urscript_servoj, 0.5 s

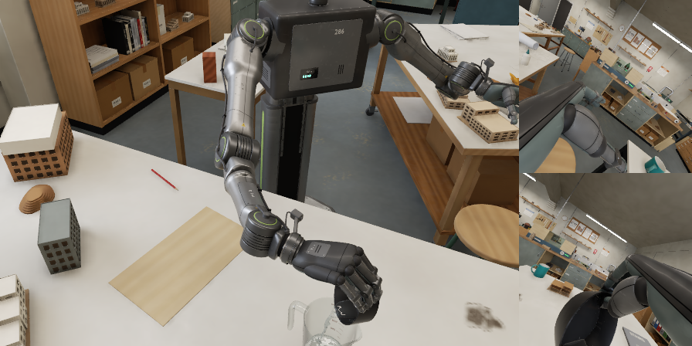R joints 56 30 41 -83 52 114, 937 -287 268, 49 53 -69, 56 42 72, 0, tips 18 48 147, 25 64 149, 5 62 149, -14 56 143, -33 61 130. L joints 5 55 141 -3 -89 135, 578 509 325, 93 -10 -35, -12 -99 -3, 114, tips 18 13 147, 25 -124 148, 5 -124 149, -15 -125 145, -33 -123 122. Torso joints 753. Camera 1328 -677 941, -74 28 -61, 34 94 2
servoj([0.9781, 0.5159, 0.7174, -1.4447, 0.9119, 1.9851]) # right
rq_move(255) # right
set_thumb([0.018, 0.048, 0.147]) # right
set_index([0.025, 0.064, 0.149]) # right
set_middle([0.005, 0.062, 0.149]) # right
set_ring([-0.014, 0.056, 0.143]) # right
set_little([-0.033, 0.061, 0.130]) # right
servoj([0.0943, 0.9542, 2.4533, -0.0447, -1.5605, 2.3518]) # left
rq_move(0) # left
set_thumb([0.018, 0.013, 0.147]) # left
set_index([0.025, -0.124, 0.148]) # left
set_middle([0.005, -0.124, 0.149]) # left
set_ring([-0.015, -0.125, 0.145]) # left
set_little([-0.033, -0.123, 0.122]) # left
set_torso([0.753])

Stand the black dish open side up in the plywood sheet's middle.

servoj([0.8974, 0.5194, 0.7147, -1.0936, 0.7895, 1.8747]) # right
set_thumb([0.019, 0.074, 0.136]) # right
set_index([0.024, 0.048, 0.143]) # right
set_middle([0.005, 0.058, 0.147]) # right
set_ring([-0.014, 0.052, 0.141]) # right
